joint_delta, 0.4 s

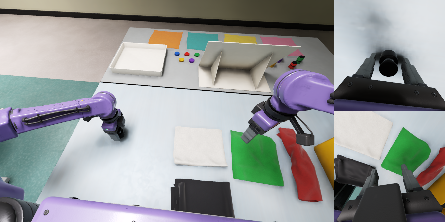R joints 155 64 32 132 -41 -93 45, 374 -256 201, -1 0 -100, 57 -82 0, 59. L joints 86 67 75 119 -75 -88 -10, 419 260 30, 0 0 -100, 100 0 0, 64. Torso joints 678. Base. Head 6 54. Camera 122 7 644, 58 6 -81, 10 -100 0

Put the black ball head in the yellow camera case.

L499500499499497503499494 B500500500
